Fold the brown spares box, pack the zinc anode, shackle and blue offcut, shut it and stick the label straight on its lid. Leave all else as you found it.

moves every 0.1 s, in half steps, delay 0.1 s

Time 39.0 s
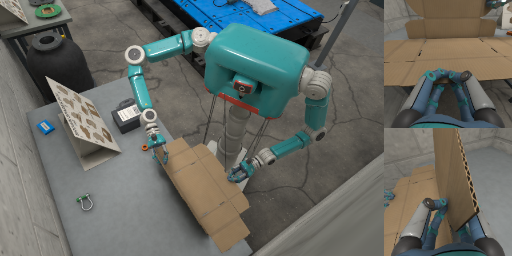C553 R473740384534543417432572509005t500493622i511500622m500511623r491500623e438685491 L553771381414524455452432555000t500505622i507500622m500492622r492500623e663747439

R494498495502504496500t500495500i504500500m500503499r495500499 Lt501476481m502536463
R487496505502504496500t500485501i515500501m500513500r486500500 Lt501476481m502536463
R479490514502504496500t500482501i518500501m500517500r484500501 Lt501476481m502536463
R461484528503506492500t500486501i512500501m500514501 Lt501476481m502536463
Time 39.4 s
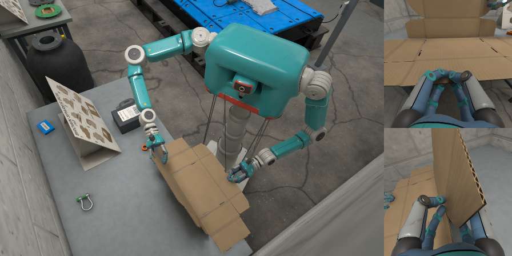C553 R471740384533544417434574512022t500482622i520500622m500518623r483500622e438684491 L553771381414524455452432555000t500505622i507500622m500492622r492500623e663747439

R450482539503506490500m500507501 Lt501476481m502536463
R456488540505506492500 Lt501476481m502536463
R469500533507504495500 Lt501476481m502536463
R487524529510498497500r499500500 Lt501476481m502536463
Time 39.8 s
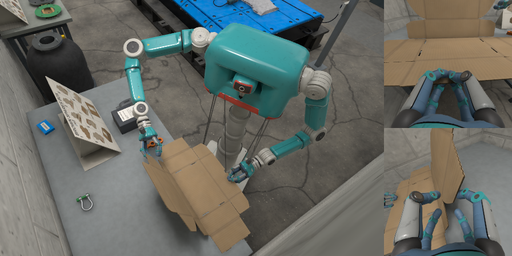C553 R461737392532544416439577518042t500472623i528500623m500528624r473500623e435682500 L553771381414524455452432555000t500505622i507500622m500492622r492500623e662747439

R503550530514494499500 Lt501476481m502536463
R511570533520492502500 Lt501476481m502536463
R515578536522492502500 Lt501476481m502536463
R513570531520492502500 Lt501476481i461500453m502536463
